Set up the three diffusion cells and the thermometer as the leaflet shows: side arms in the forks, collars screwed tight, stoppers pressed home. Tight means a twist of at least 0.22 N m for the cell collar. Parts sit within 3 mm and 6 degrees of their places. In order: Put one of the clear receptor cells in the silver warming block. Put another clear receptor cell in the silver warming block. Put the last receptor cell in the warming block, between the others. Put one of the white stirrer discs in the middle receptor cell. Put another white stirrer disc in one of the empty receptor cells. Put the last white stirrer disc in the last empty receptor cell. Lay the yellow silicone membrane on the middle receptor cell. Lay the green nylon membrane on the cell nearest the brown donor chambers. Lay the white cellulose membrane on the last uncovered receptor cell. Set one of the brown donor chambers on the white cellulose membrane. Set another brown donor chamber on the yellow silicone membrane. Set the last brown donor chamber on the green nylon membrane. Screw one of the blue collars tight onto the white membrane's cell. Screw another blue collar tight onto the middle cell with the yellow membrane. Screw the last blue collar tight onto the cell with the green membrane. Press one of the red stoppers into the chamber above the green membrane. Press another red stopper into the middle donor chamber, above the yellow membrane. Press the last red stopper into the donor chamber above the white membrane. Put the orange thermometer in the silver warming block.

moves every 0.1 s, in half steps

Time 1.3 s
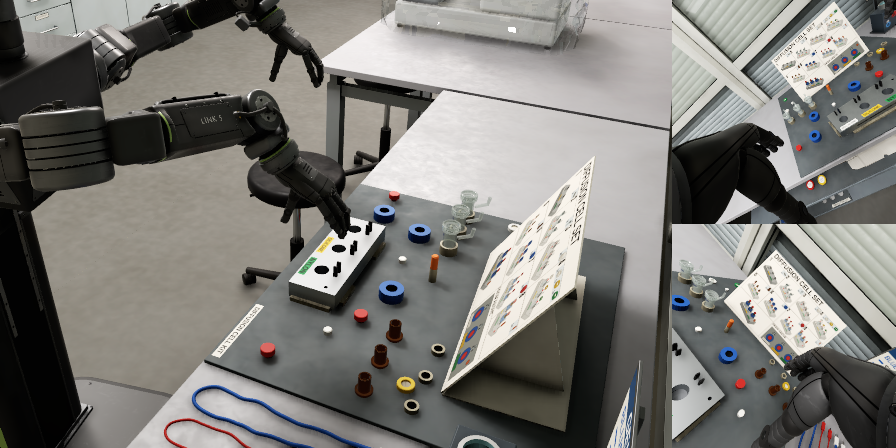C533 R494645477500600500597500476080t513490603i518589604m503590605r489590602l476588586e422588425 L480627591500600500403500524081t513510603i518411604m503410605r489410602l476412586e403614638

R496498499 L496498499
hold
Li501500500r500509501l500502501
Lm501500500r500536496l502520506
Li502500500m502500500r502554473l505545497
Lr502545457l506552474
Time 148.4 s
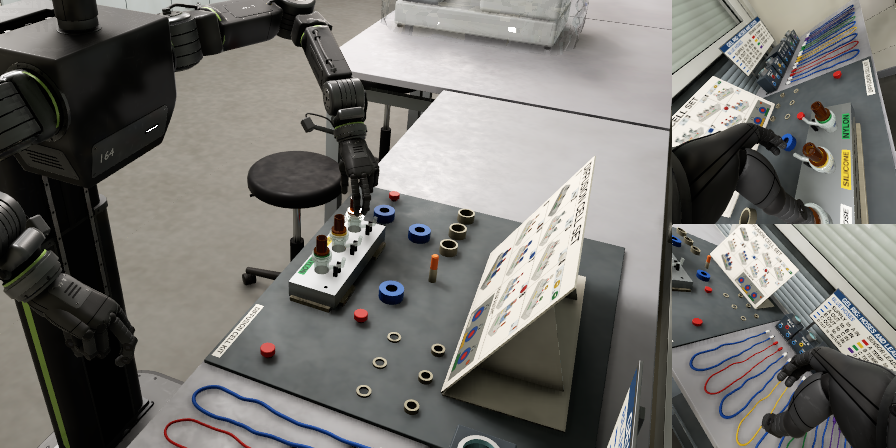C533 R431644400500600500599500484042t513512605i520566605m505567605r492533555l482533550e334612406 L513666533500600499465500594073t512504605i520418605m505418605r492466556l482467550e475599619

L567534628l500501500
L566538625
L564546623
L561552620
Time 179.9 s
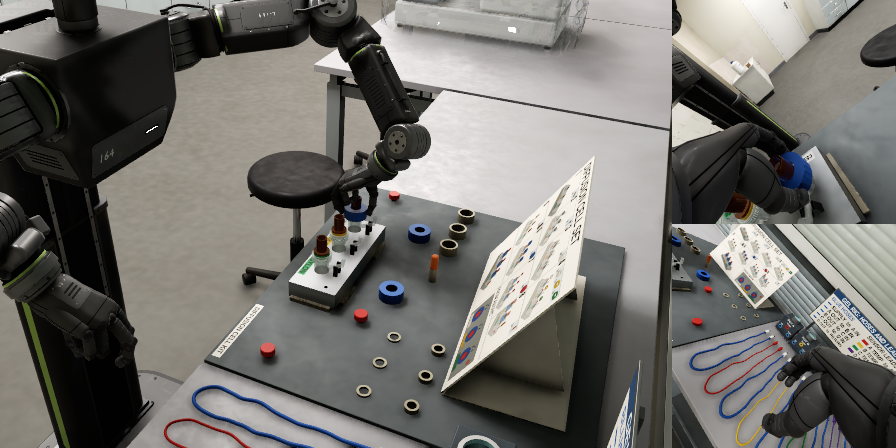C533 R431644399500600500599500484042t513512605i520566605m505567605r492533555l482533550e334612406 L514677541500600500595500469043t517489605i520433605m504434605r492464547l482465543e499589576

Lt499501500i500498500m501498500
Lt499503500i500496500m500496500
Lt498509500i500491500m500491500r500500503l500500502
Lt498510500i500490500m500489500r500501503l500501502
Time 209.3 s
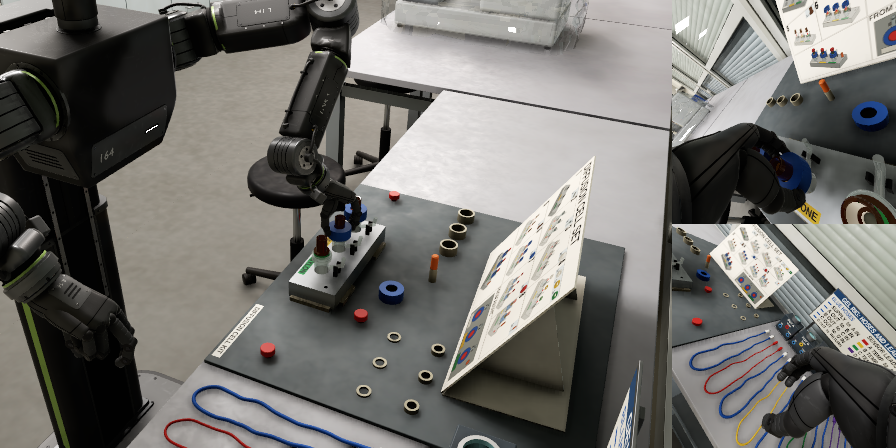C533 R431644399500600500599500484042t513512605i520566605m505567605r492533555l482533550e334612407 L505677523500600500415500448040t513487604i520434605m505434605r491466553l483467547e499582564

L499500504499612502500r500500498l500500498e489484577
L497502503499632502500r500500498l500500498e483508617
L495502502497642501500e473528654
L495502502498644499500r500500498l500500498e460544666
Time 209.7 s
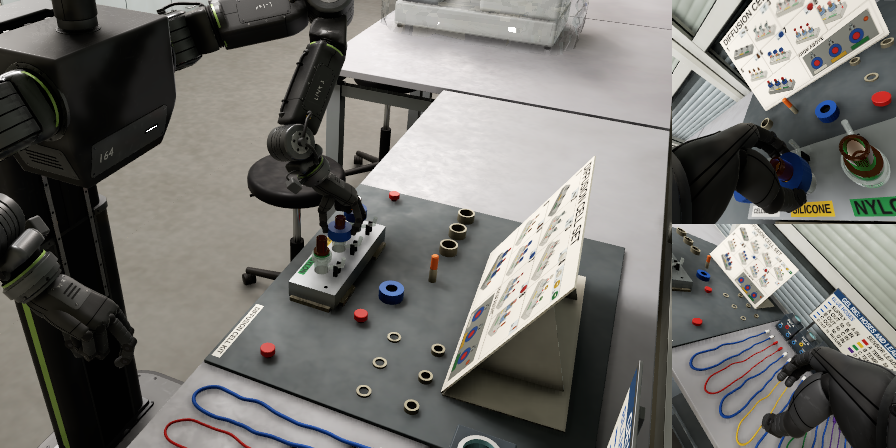C533 R430644399501600500599499484042t513512605i520566605m505567605r492533555l482533550e334613407 L506677522499600501400499507040t514487605i520435605m505435605r492467550l482467545e498582578

L494502504498646499500
L494502504498646499500
L496502505498632499500r500499499l500499499
L496502505496614501500
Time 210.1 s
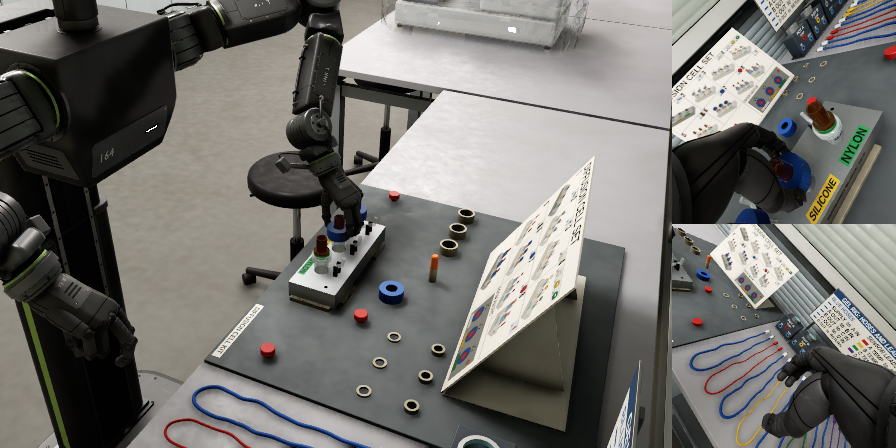C533 R431644400500600500599500484042t513512605i520566605m505567605r492533555l482533550e334613407 L505677523499600502432498573040t514487605i520434605m505435605r492467549l482467544e491586598

L496502505496596501500
L498502506496584501500
L499502504496576501500t501477495r500499499l500499499
L501502503497572501500e501520504
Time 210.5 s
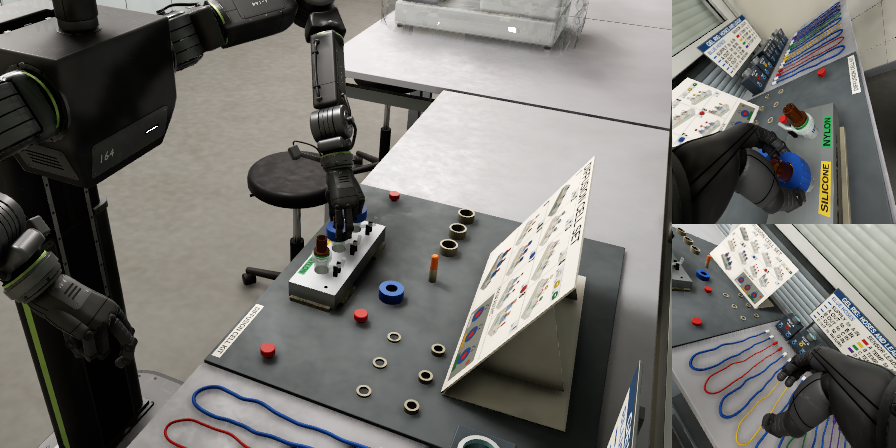C533 R431644399500600500599500484042t513512605i520566605m505567605r492533555l482533550e334613407 L505677523500600502474498597040t513487604i520434605m505434605r492466548l482466543e488587603

L502502501497570501500
L500502500497572501500e500566513
Re503498499 L499502502499592504500e503576503
L499502504499614504500r500499499
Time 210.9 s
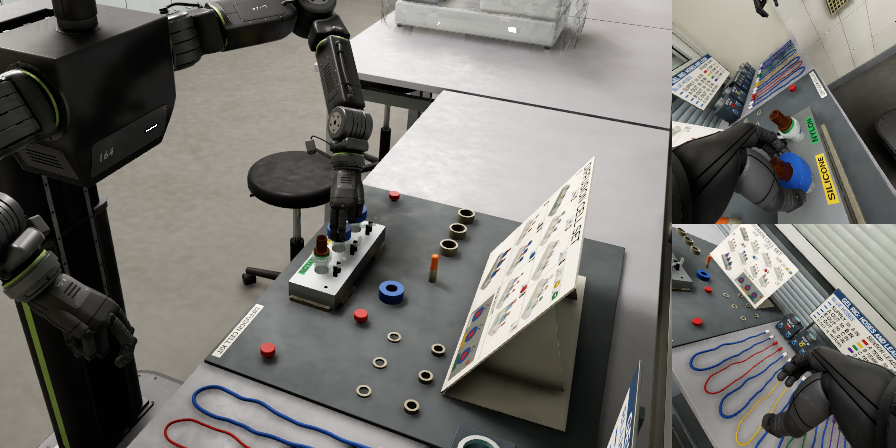C533 R431644399500600500599499484042t513512605i520566605m505567605r492533555l482533550e334612407 L505677523501600502512498599040t513487605i520435605m505435605r492465547l481465542e488594604

L497502503499632504500
L497500503496642505500e543536422
L497500503498646506500
L499500504498642506500e547508393
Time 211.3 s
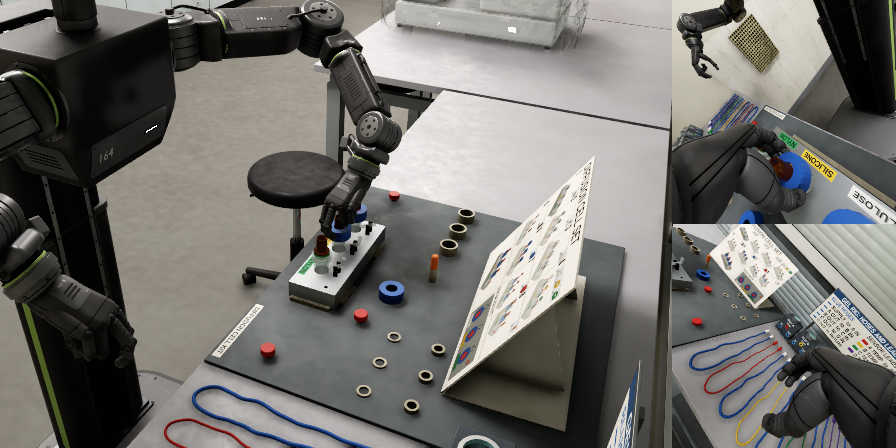C533 R431644399500600500599500484042t513512605i520566605m505567605r492533555l482533550e334613406 L505677523501600501573499568040t513487605i520434605m505434605r492464547l482465542e493601596

L499500502499614504500
L499500502501582503500
L497500501501554503500e516490448
L497500501502542501500e514484454
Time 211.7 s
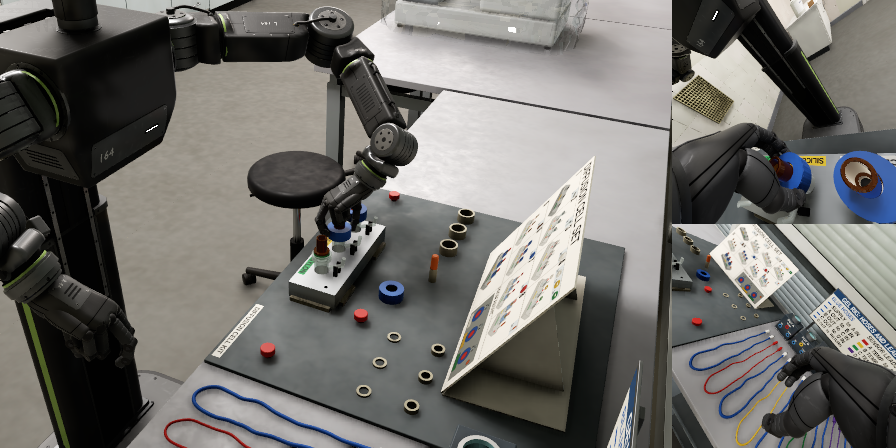C533 R431644399500600500599500484042t513512605i520566605m505567605r492533555l482533550e334613407 L505677523500600500597500523040t513487605i520435605m505435605r492464547l482465542e498602584

L497500501502536501500
L497502501500534500500
L499500502500534500500e510486467
L499500502500532500500e507480462
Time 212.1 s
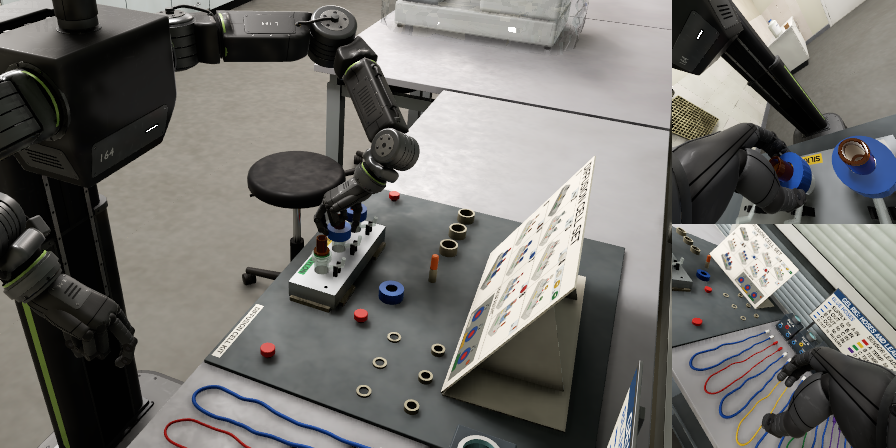C533 R431644399500600500599500484042t513512605i520566605m505567605r492533555l482533550e334613407 L505677523500600500600500504040t514487605i520435605m505435605r492464547l482465542e499600579

L499500502502532501500
L499500502502534501500e507488462
L499500502500534500500e506486464
Re501498498 L499500502500534500500e507476462
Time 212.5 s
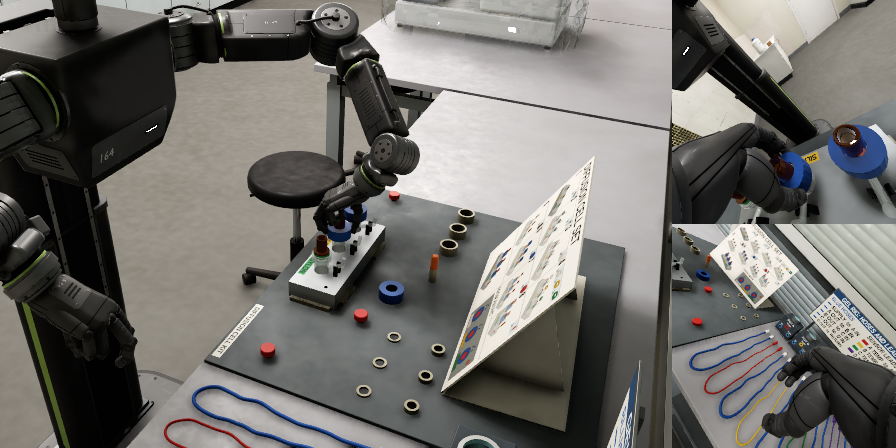C533 R431644399500600500599500484042t513512605i520566605m505567605r492533555l482533550e334613407 L505677523500600500599500487040t515487605i520435605m505435605r492464547l482465542e500597574

L499500502500534500500e504474459
L499500502500534500500e504472455
L499500502500534500500
L499500502500532500500t496476494m501511497e502478460
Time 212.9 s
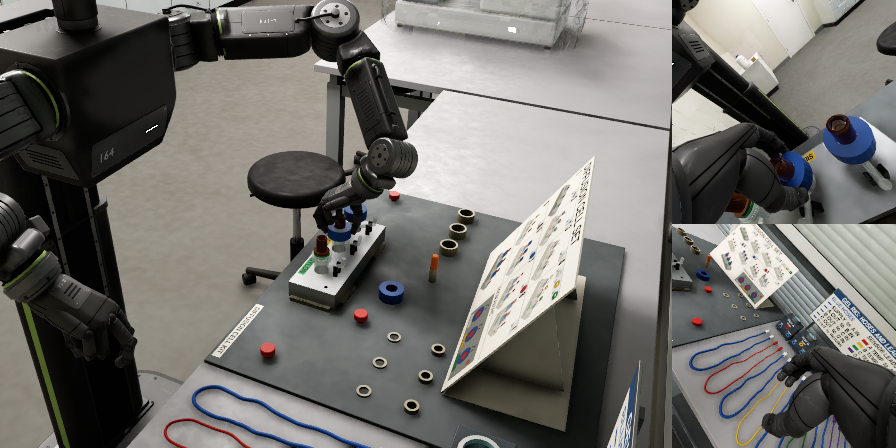C533 R431644399500600500599500484042t513512605i520566605m505567605r492533555l482533550e334613407 L505677523500600500595500470040t517487605i520435605m505436605r492464547l482465542e501593568

L499500502500526500500
L499500502500522500500
L499500504500516500500t494477494m501510497e501492479
L499500504500514500500
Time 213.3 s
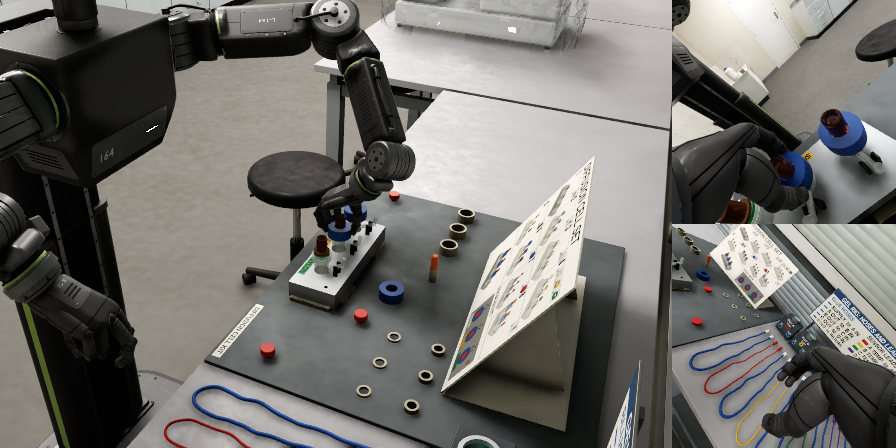C533 R431644399500600500599500484042t513512605i520566605m505567605r492533555l482533550e334613407 L505677523500600500591500459040t517487605i520435605m505436605r492464547l482465542e501591565

L499500502500514500500
L499500502500498500500t492477494
hold
hold
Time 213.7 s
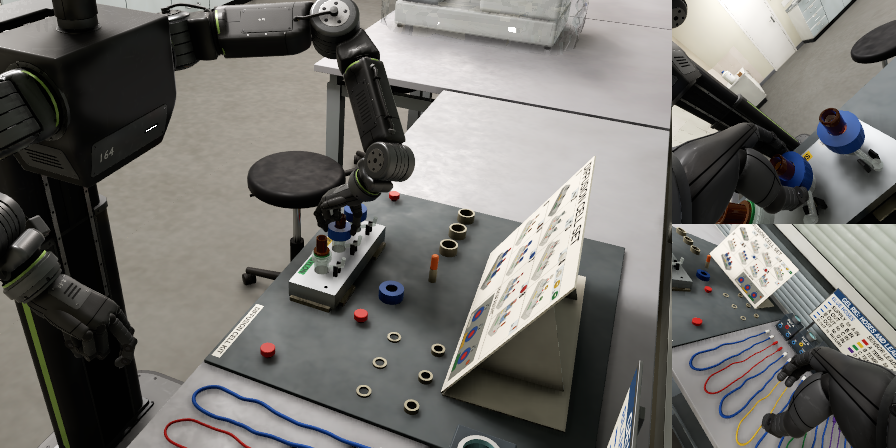C533 R431644399500600500599500484042t513512605i520566605m505567605r492533555l482533550e334612407 L505677523500600500591500458040t517487604i520434605m505436605r492464547l482465542e501590564

hold
Lt492477494
Lt495483497i500509499m501508498
Lt498494500i500503500m500503500
Lt500501500i500499500m500499500
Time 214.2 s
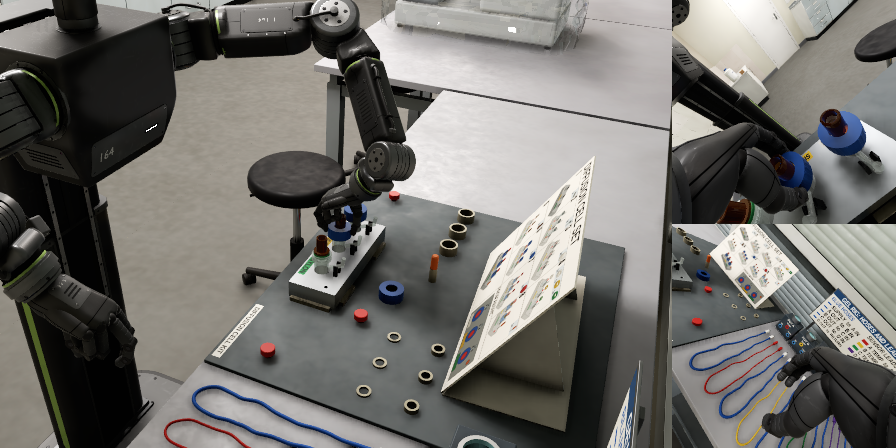C533 R431644399500600500599500484042t513512605i520566605m505567605r492533555l482533550e334612407 L505677523500600500591500459041t516488605i520434606m505435605r492464547l482465542e501590564

Lt500501500m500499500
Lt500501500i500498500m500498500
Lt500502500i500498500m500498500
Lt499506500i500494500m500494500r500501501l500500501
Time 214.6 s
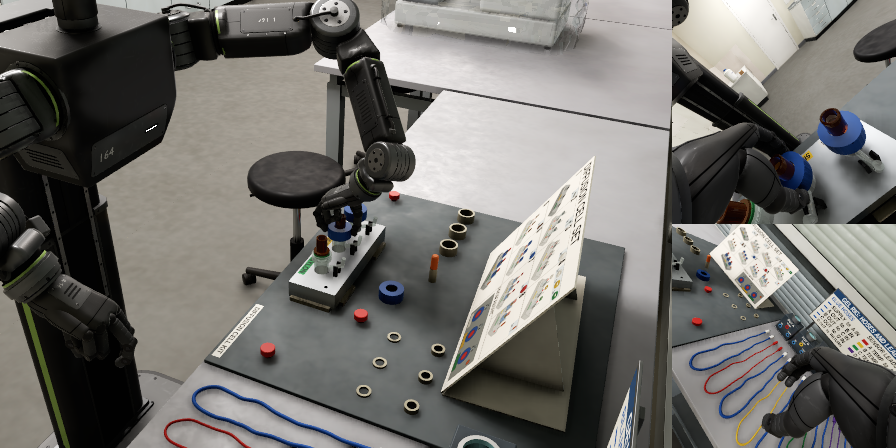C533 R431644399500600500599500484042t513512605i520566605m505567605r492533555l482533550e334612407 L506677523500600500591500459045t517490605i520432606m504433605r492464547l482465542e501590564

Lt498510500i500490500m501489500l500501503
Lt497509500m501489500r500500504l501502505
Lr500501504l500501503
Lt498502500r500501506
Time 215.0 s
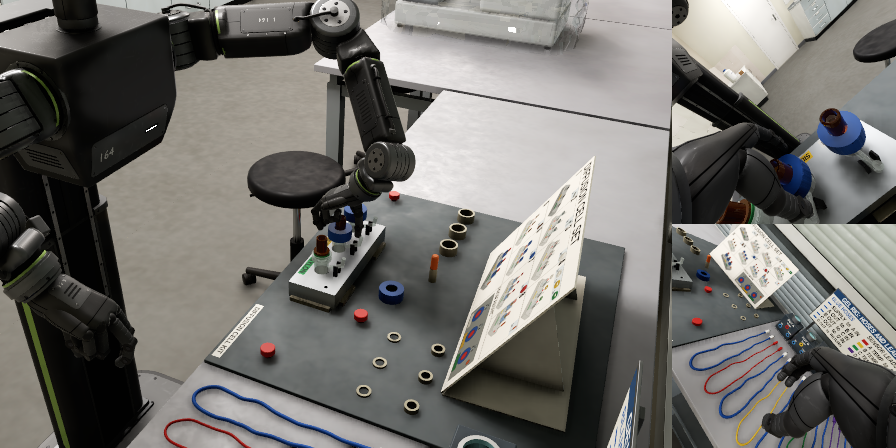C533 R431644399500600500599500484042t513512605i520566605m505567605r492533555l482533550e334612407 L505677523500600500591500458065t514499605i520422606m505422605r492465550l482467546e501590564

Lt498501500l501501502
L499498502500494500500r500500504l501501503
L499496502500454500500
L497496501500408500500
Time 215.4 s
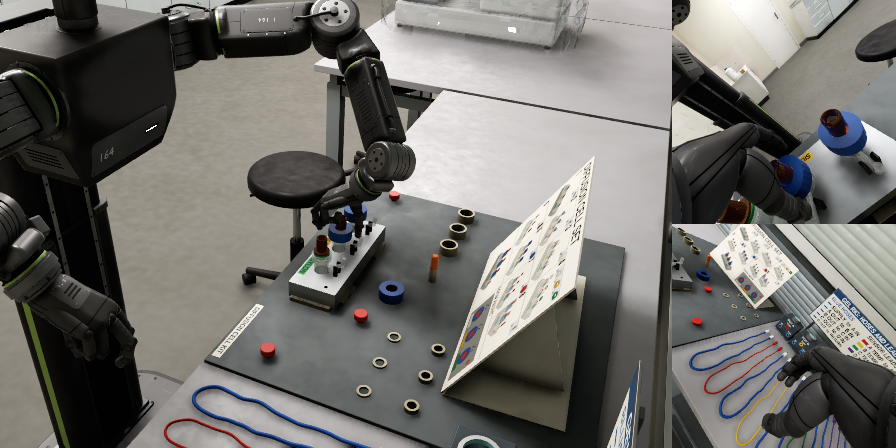C533 R431644399500600500599500484042t513512605i520566605m505567605r492533555l482533550e334612407 L505677523500600500593500463066t513499605i520422606m505421605r492466555l482468549e501590565

L499496504500370500500l500500501e486524612
L499494504500352500500e475544640
L498492506500344500500e462548654
L499492504498340499500
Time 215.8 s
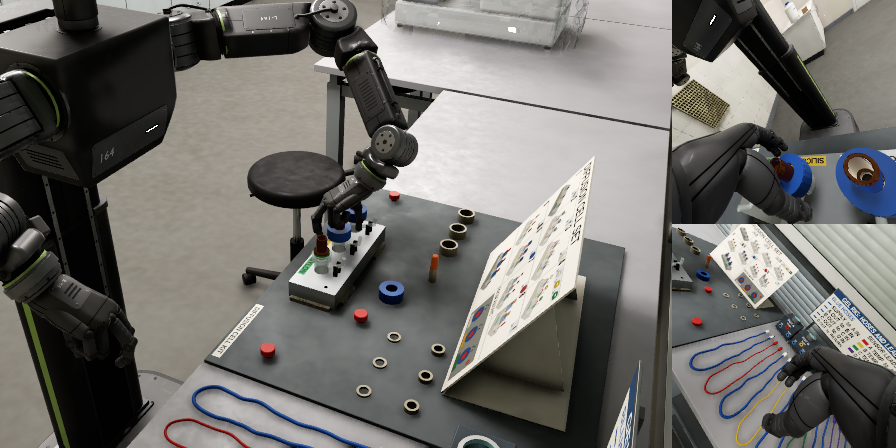C533 R431644399500600500599500484042t513512605i520566605m505567605r492533555l482533550e334613407 L505677523500600501595499531066t512500605i520422606m505421605r492466555l482468550e498595583

L499492504498340499500
L499492502498342499500e439508623
L499490502496354501500e443500601
L498490499496368501500e455488571
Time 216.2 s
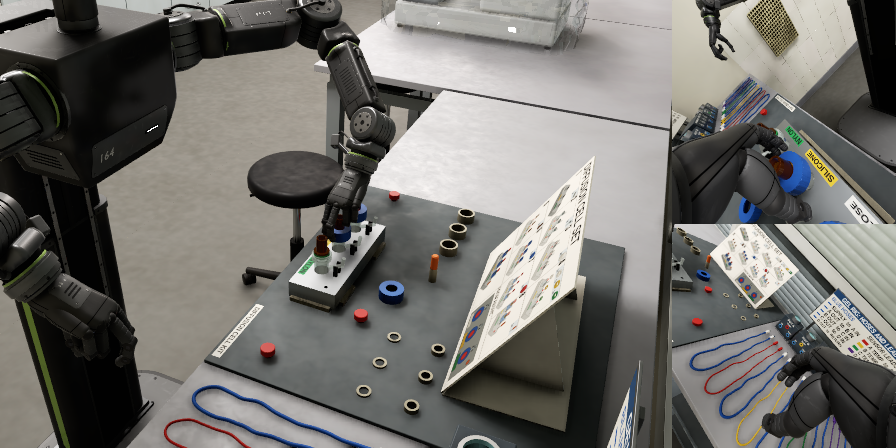C533 R431644400500600500599500484042t513512605i520566605m505567605r492533555l482533550e334613407 L506676524501600503542497591066t512500605i520422606m505421605r492466555l482468550e490597602

L497484497494386500500e465484549
L499464491494420500500e471490539
Re501502498 L509446480494452500500e486498522
L535442455496470501500e508498488
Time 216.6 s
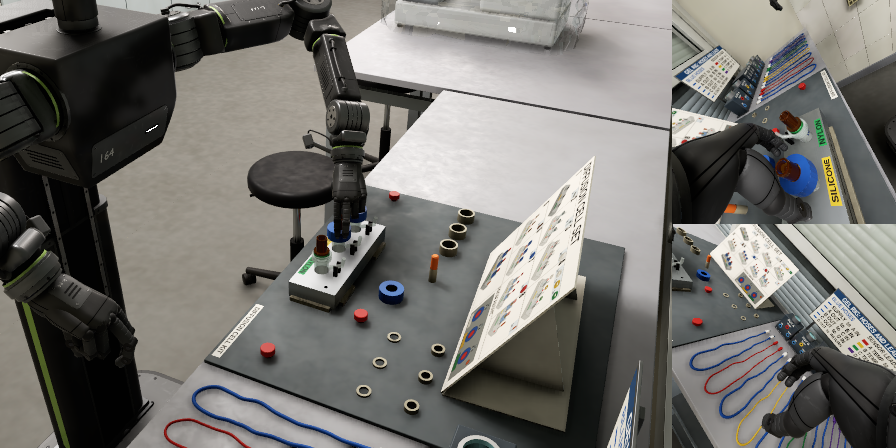C533 R431644400500600500599500484042t513512605i520566605m505567605r492533555l482533550e334613406 L506672523500600501493499600066t512500605i520422606m505421605r492466555l482468550e485595609

L561456430498474499500e535490449
L580486412498474499500e558494410
Re500496500 L590514403498472499500e562498393
L590540403499472497500
